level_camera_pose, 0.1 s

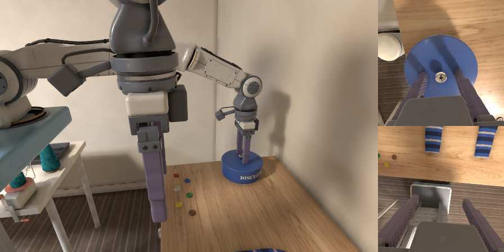R -47 193 234, 0 100 0, 11 0 -99, 80. L 167 401 631, 0 100 0, 11 0 -99, 50. Camera 469, -2 41 91, 100 4 0
R488548309500600500511500401080 L542600408500600500511500401050

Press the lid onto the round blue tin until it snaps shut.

L542594408500600500511500401065
